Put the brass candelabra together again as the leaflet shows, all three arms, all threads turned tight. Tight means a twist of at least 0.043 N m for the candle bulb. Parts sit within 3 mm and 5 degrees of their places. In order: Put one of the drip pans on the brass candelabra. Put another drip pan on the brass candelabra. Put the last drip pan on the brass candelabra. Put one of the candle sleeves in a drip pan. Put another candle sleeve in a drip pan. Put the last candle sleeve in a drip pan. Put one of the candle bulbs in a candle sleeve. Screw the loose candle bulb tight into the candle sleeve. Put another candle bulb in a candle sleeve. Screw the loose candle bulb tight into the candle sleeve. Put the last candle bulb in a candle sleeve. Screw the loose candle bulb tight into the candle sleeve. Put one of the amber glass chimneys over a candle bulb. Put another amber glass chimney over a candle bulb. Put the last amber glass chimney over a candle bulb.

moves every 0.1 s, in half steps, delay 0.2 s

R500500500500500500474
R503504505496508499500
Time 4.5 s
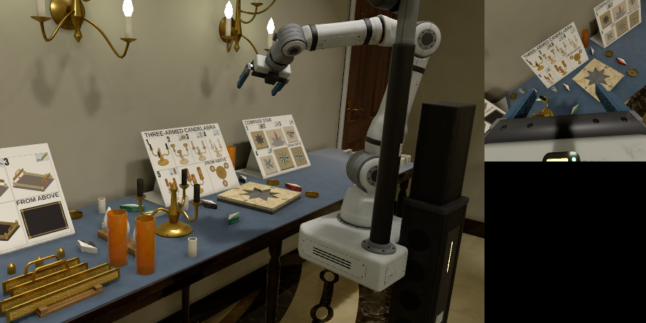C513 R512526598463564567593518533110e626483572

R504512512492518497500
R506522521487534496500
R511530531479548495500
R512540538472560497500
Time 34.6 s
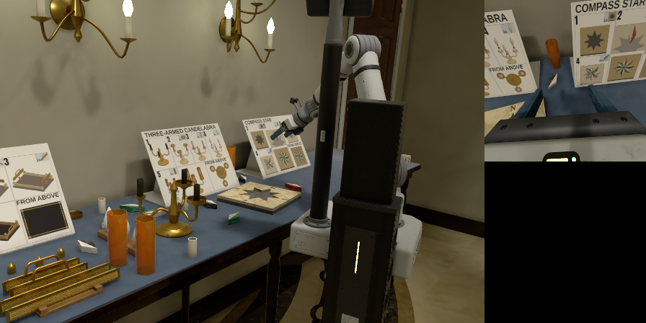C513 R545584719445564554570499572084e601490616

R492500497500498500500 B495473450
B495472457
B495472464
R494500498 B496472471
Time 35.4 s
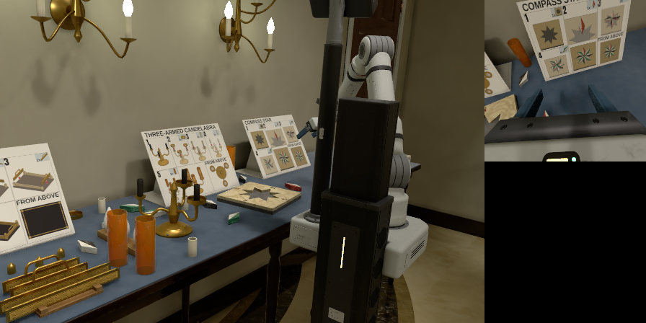C513 R573584728454564561580500560084e610491617

hold
R498500499
hold
hold
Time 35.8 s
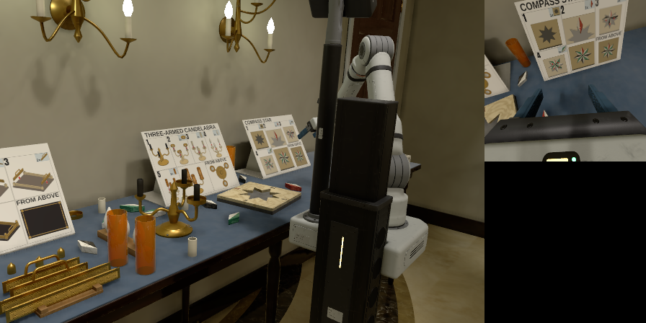C513 R574584728455564562581500559084e610490617

hold
hold
B500500500
B498500500
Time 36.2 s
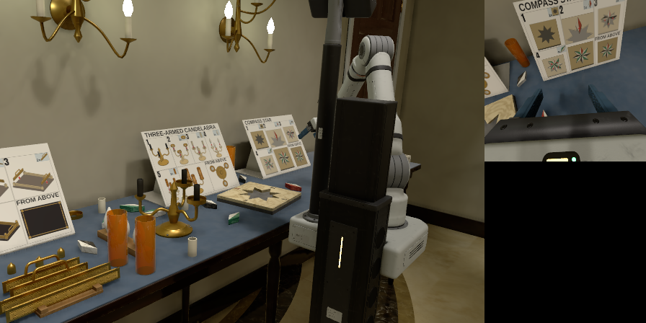C513 R575584728455564562581500559084e610491617

B494500500
B489500500
B485500500
B481500500
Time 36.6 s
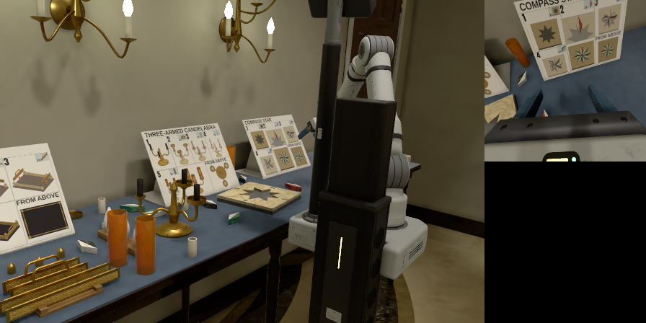C513 R574584727455564562581500559084e609491616

B477500500
B473500499
B469500498
B465500498
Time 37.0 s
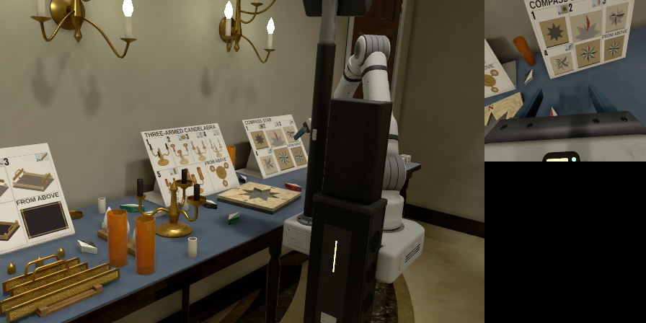C513 R568584720455564562581500559084e604491610

B461500497
B458501497
B455501497
B452501496
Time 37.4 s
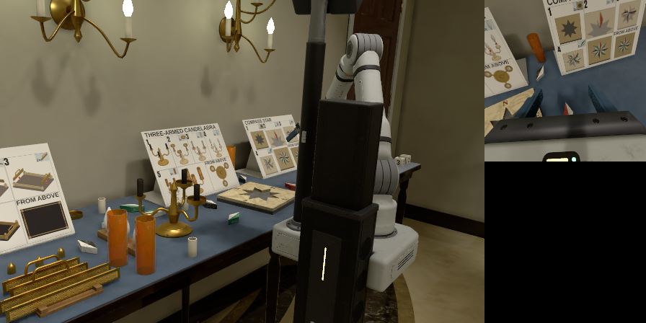C513 R558584708455564562581500559084e595491599

B449501496
B446501496
B444501495
B442502495
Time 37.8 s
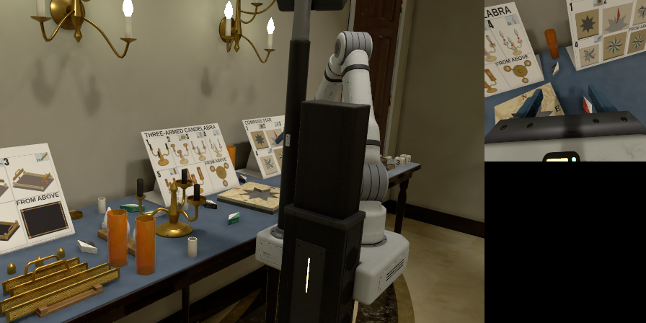C513 R545584692455564562581500559084e583491583

B440502495
B438502495
B437502495
B436502495
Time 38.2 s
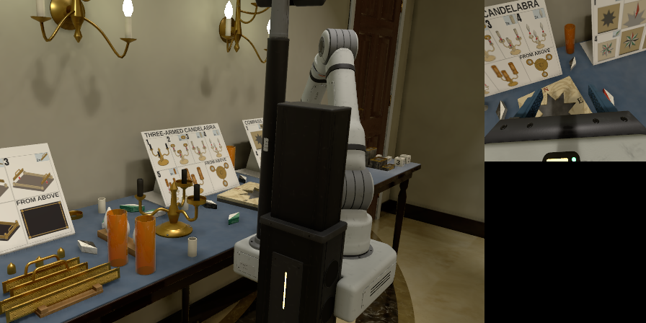C513 R530584673455564562581500559084e567491564

B436502496
B435502497
B435502497
B435501498
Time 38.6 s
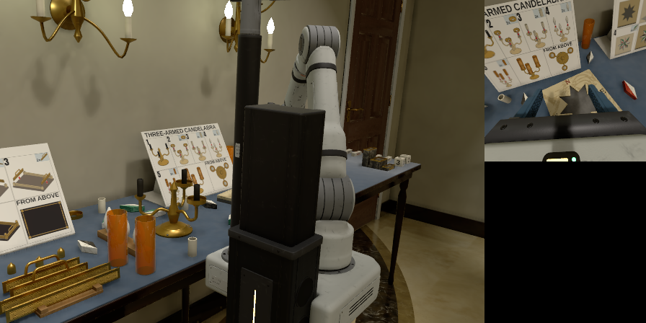C513 R514584652455564562581500558084e551491543

B435501499
B436501500
B438501500
B440501500
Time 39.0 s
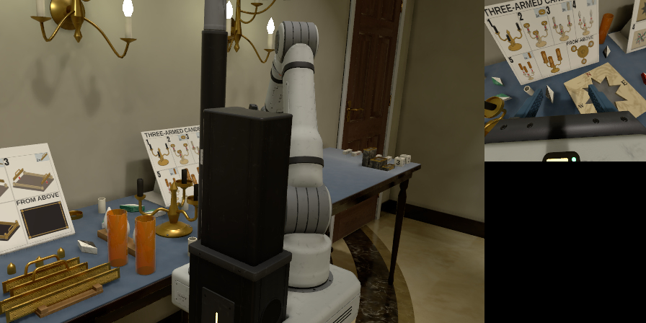C513 R498584631456564563582500557084e534491522

B441501500
B443500500
B445500501
B447500500
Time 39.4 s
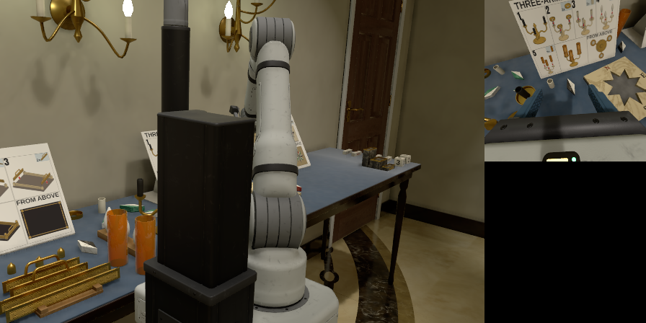C513 R482584611456564563582500557084e517491502

B450500500
B453500500
B457500500
B460500499
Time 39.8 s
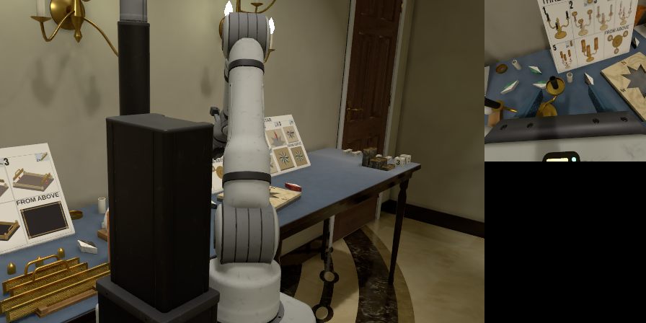C513 R468584594456564563582500557084e503491485

B463500499
B467500499
B471500499
B475500499
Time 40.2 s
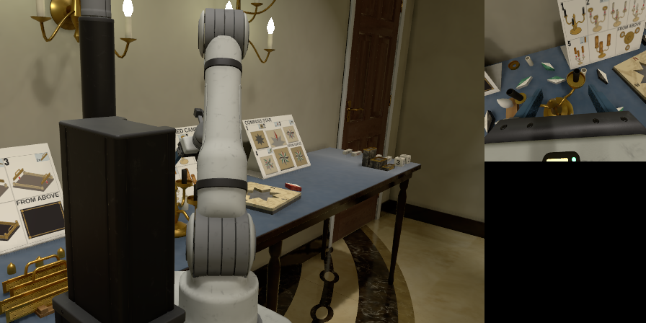C513 R457584582456564563582500557084e492491472

B479500499
B483500498
B487500498
B492500498
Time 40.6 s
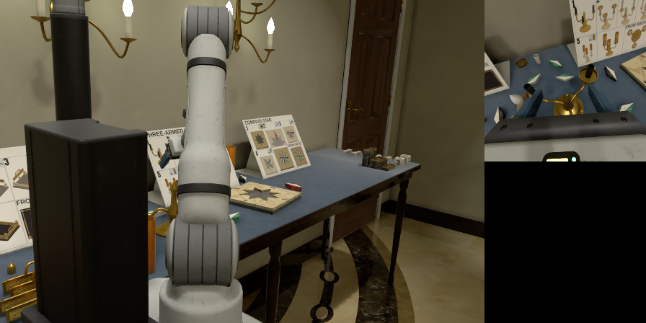C513 R451584574456564563582500557084e485491463

B496500498
hold
hold
R481502506500498500500 B500500500
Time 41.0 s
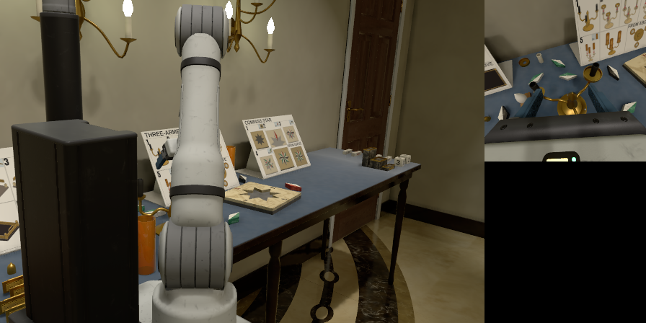C513 R449584572456564563582500557084e482491460

R460506512500494500500
R434512520500490500500
R418514525502488501500
R402518526502488501500
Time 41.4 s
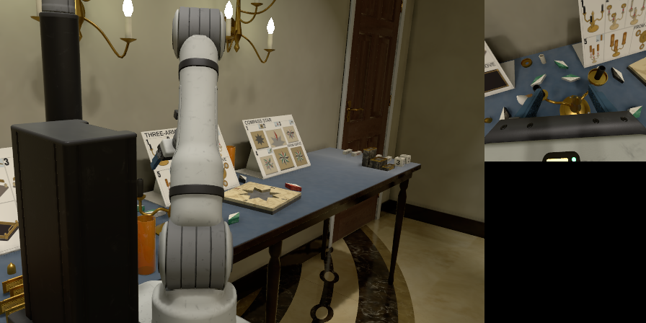C513 R443585573455564562580500559084e481491462

R394520527501486503500
R392520527501486503500
R394522527502488501500
R394526525502488501500
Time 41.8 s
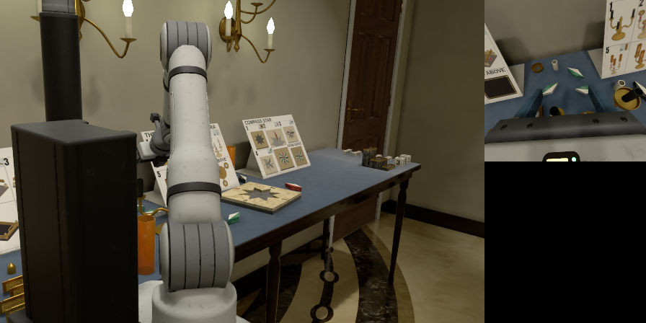C513 R422589579448563557574500567084e473497470

R396534526501488503500
R401544525501490503500
R405554525502490501500
R412562523502492501500
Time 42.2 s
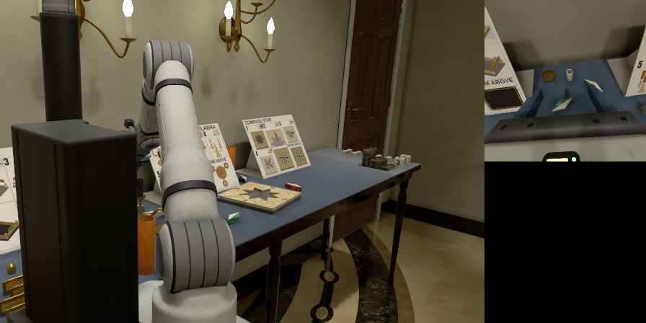C513 R400596585443563553568500573084e463507479

R418570523501494503500
R423576522501496503500
R427578522500496500500
R435572518
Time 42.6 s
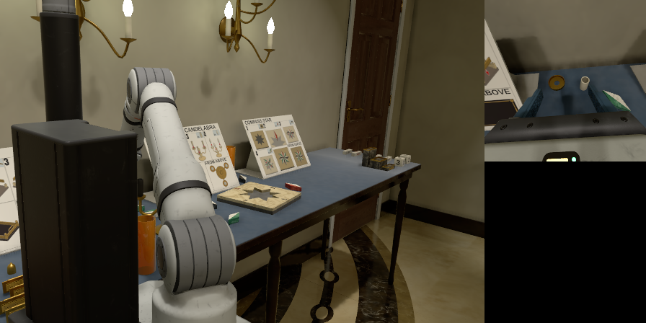C513 R382610589440562550564500577084e452521488

R444562515501498503500
R460544512
R474528508
R489512502
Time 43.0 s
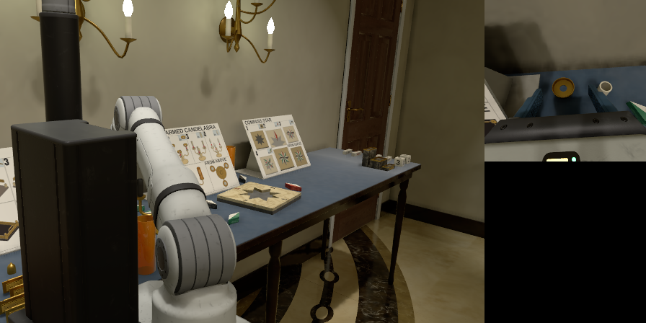C513 R369624593439562549563500578084e443537494

R496504501
hold
hold
R492514506
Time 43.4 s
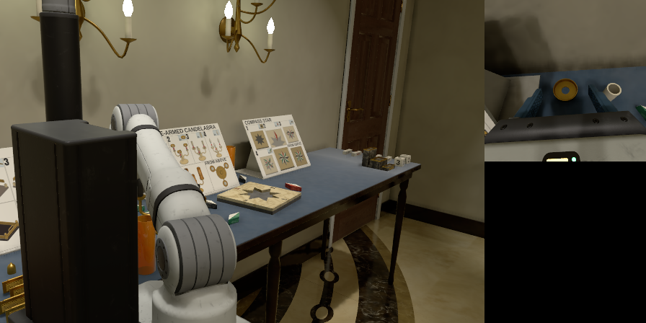C513 R366627593438561549563500578084e441541496

R481528513
R475540519
R476540519500500500488
R480536516
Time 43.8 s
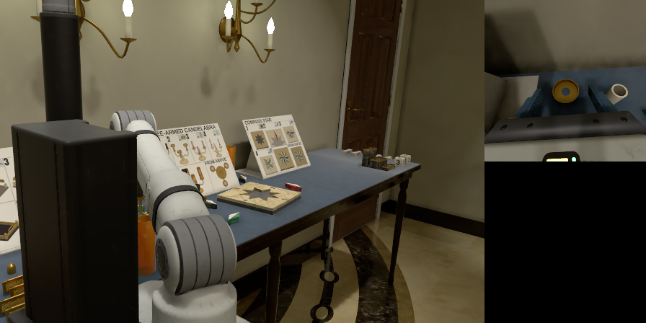C513 R363631595438562549563500578084e440545497

R483528511
R492514506
R497504503
hold
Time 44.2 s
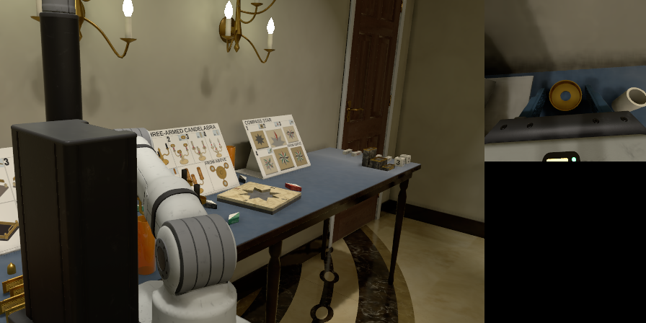C513 R360638598439562549562500578072e437556499

R500500500500500500483
hold
hold
R500498500
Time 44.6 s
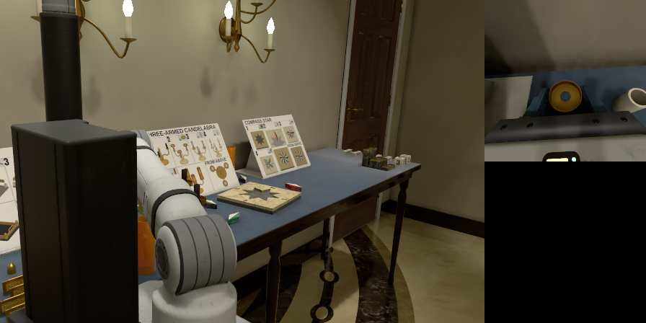C513 R359638598438562549563500578063e437557499

hold
R500498500500500500495
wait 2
R501480498
R507458498
R523436493
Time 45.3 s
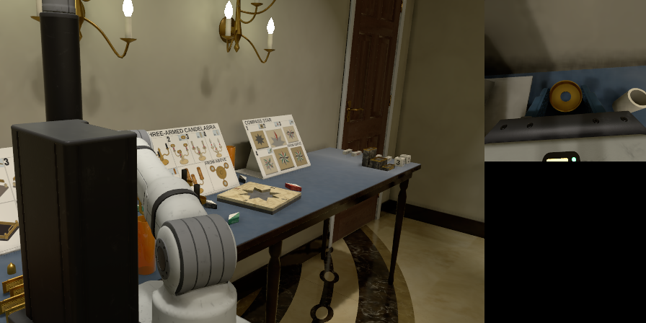C513 R359638598439562549563500578059e437557499

R544426488
R561420483
R571420478500502500500
R577422473
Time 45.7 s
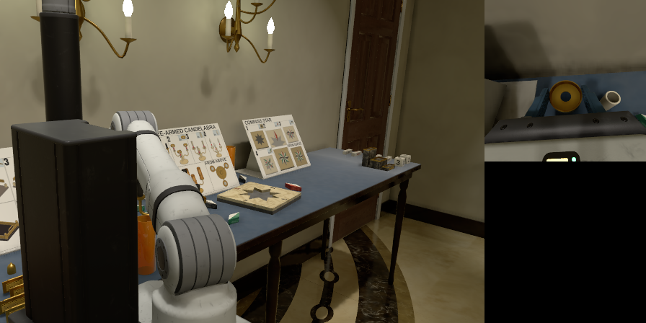C513 R366625597438561549563500578059e441546497

R581424473501504498500
R582428469500504500500
R583432467498504499500
R584434463498504499500
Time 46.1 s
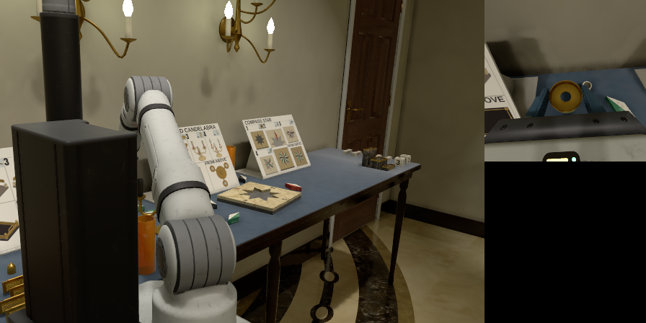C513 R382608591440561551564500576059e450525491

R587436462500506500500
R588442458500506500500
R589450454498506499500
R591460451498506499500
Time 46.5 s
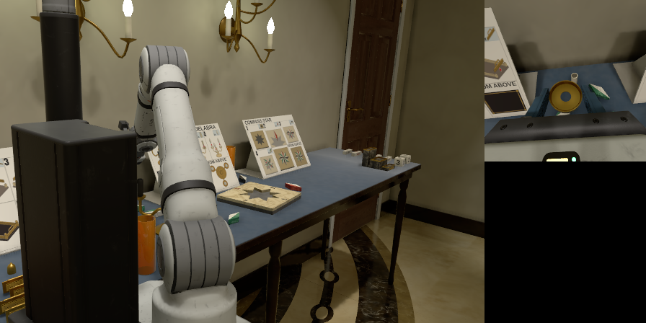C513 R400594584441561553567500574059e461509481

R587472449500506500500
R575488454500506500500
R559504463
R535518478499502497500
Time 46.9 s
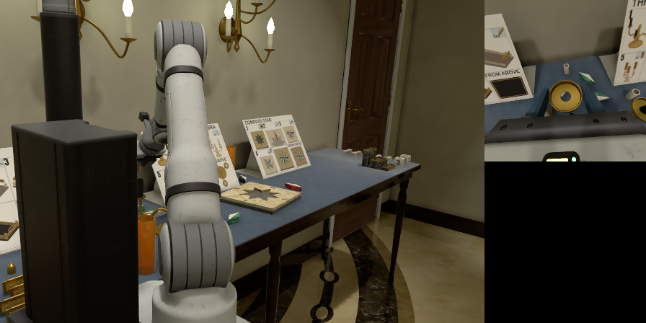C513 R418587573444561556570500571059e471497469

R517524489
R505518497
hold
hold
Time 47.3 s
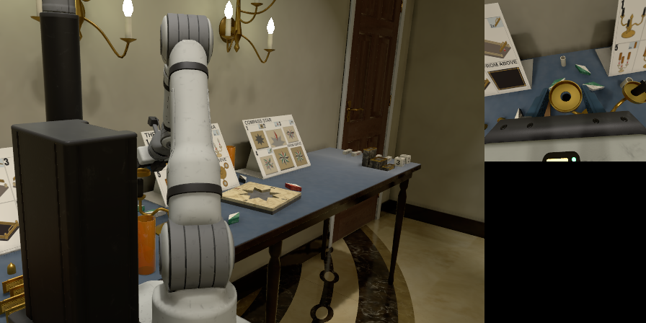C513 R425590569445562556571500570059e474494466

hold
R500502500
R497506501502500501500
R497508503
R495508503
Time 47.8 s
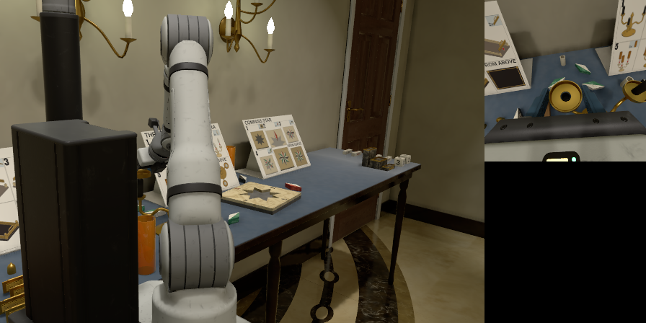C513 R425591569445562556571500570059e474495466

R497506503
R497506501
R500508500
R500508500
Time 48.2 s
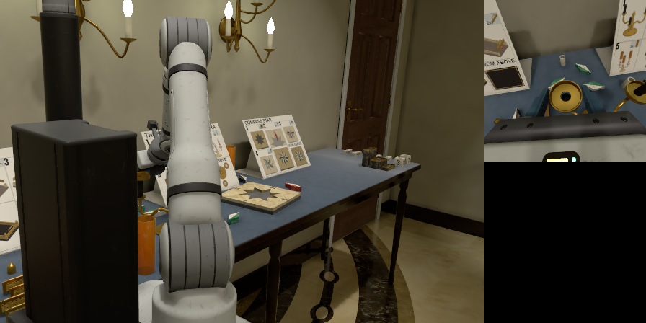C513 R424592570445561557571499570059e473496468

R500506500
R500506500
hold
R500502500
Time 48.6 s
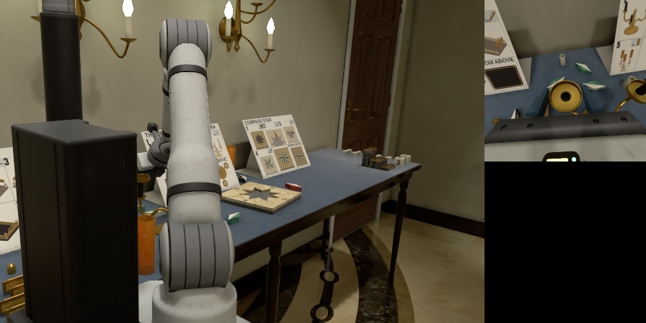C513 R424594570445561557571499570059e473496469

hold
hold
hold
R501514498
R500532500
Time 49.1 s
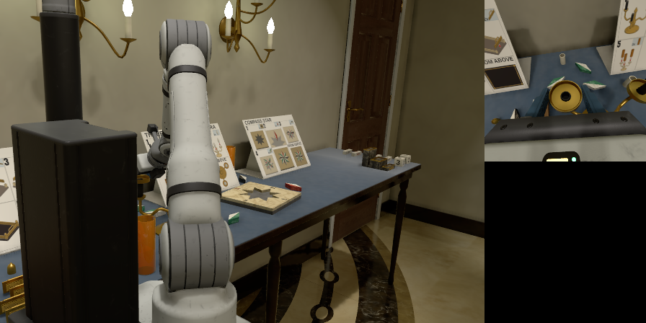C513 R424595570445561557571499570059e473497469

R500544500
R500544500
R500538500
R500532500500500500519
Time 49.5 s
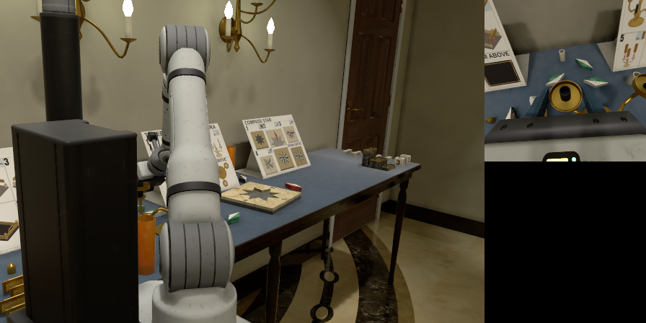C513 R424601570445561557571499570059e472499472

R500518500
R501506498
hold
hold
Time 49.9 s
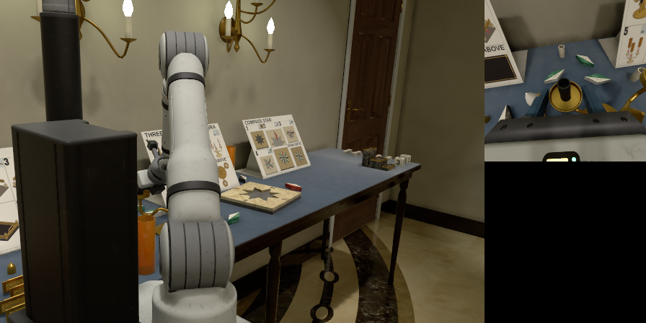C513 R424607570445561557571499570064e471502476

hold
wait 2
R509484492
R516468484500500500472
R523454476
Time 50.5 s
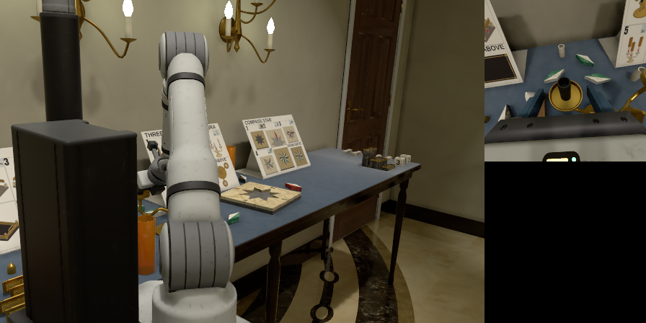C513 R424607570445561557571499570078e471502476

R525450475
R522460480
R520472486
R531486483
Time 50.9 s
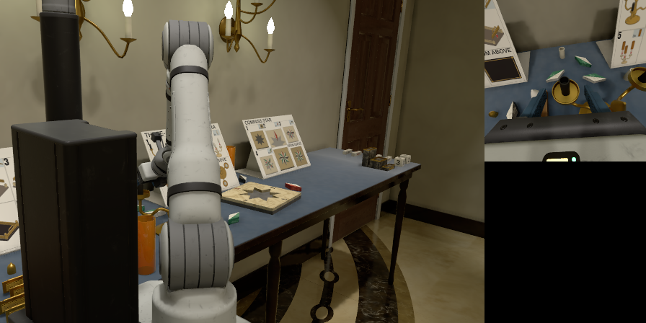C513 R428599566445561557572499570064e475496469

R551496475
R570504462
R583512454
R588516445499500497500
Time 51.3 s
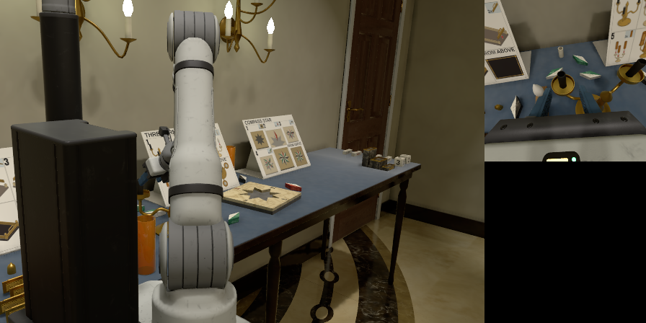C513 R435595561445561557572500570050e478493464

R588518441
R581522441
R574528445
R558536454498500499500
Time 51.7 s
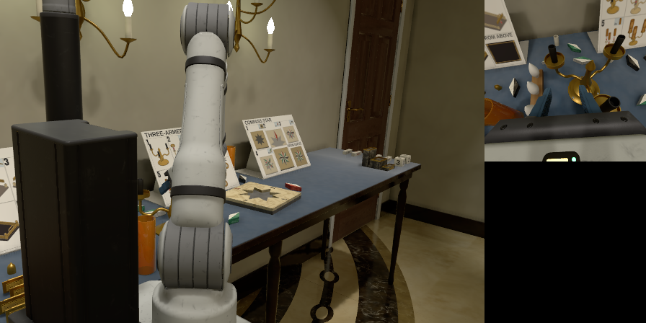C513 R453598550445562557572499570050e486489458

R543546462
R539564460
R542574457
R539574458498502499500
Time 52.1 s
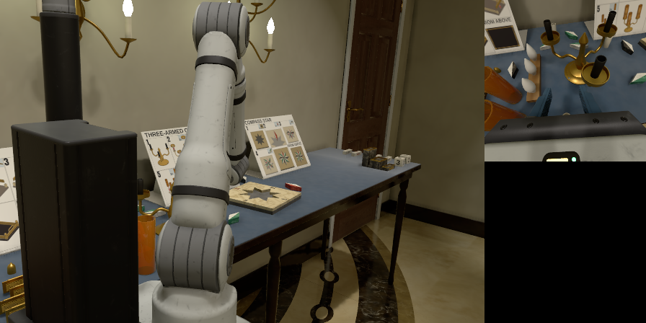C513 R466605540446562556572499570050e492490458

R532564462
R520548471
R515532482
R508516490
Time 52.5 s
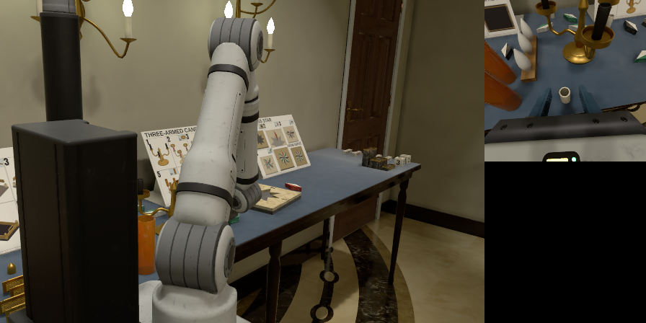C513 R474620531446563556572500569050e499496468

hold
hold
hold
R490512511
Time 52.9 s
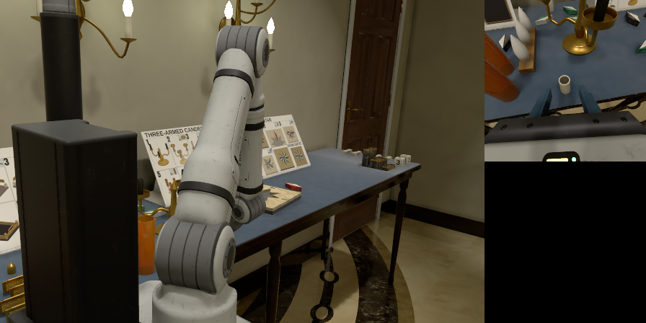C513 R476624529446563556572500569050e501498471

R480526521
R475534525
R475534525500500500488
R478528522
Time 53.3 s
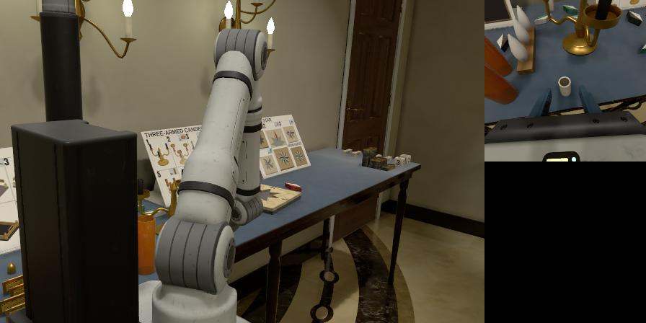C513 R474626530446563556572500569050e500500474

R481522519
R490512511
hold
hold
